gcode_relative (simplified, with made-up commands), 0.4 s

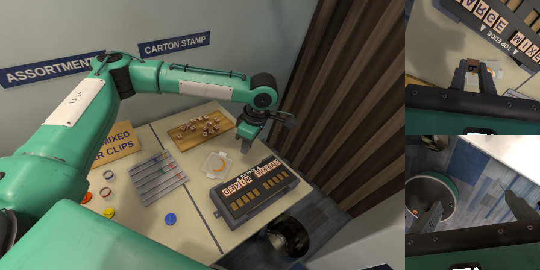R 346 -531 307, 0 0 -100, 0 -100 0, 110. L 532 34 117, 0 0 -100, -97 25 0, 21. Base. Head 22 45. Camera 129 28 558, 65 26 -71, 37 -93 0

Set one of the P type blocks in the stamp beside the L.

T2 G91 G1 X-6.9 Y-86.5 Z-1.3 A0.3 B0.0 C41.4 S0.1
